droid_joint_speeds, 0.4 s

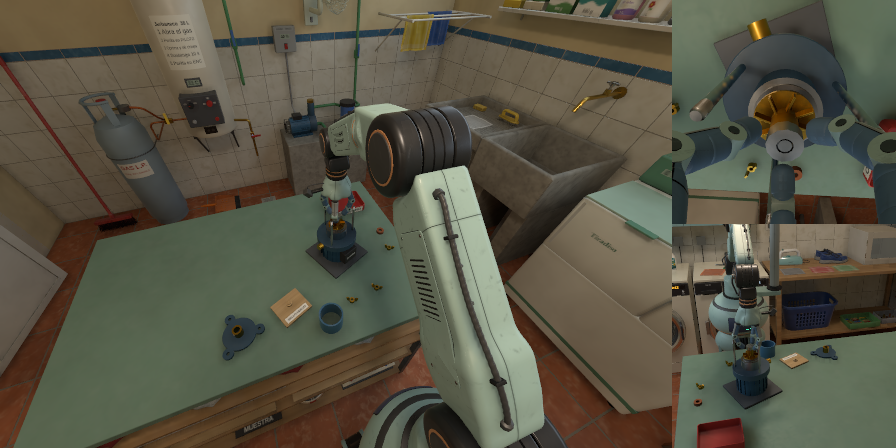R joints 2 39 76 0 60 24, 596 -26 1024, 0 -1 -100, 90 -44 0, 36, tips 0 -26 146, 22 14 146, -23 12 147. Torso joints 320. Base. Camera 43 182 1573, 66 -25 -71, -35 -94 0

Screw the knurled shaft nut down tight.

[0.00, 0.00, 0.01, -0.01, -0.01, -2.20, 0.74, 0.000, 0.000, 0.000, 0.000, 0.000, 0.000, 0.003, -0.001, 0.001, 0.000, 0.000, 0.000, 0.000]
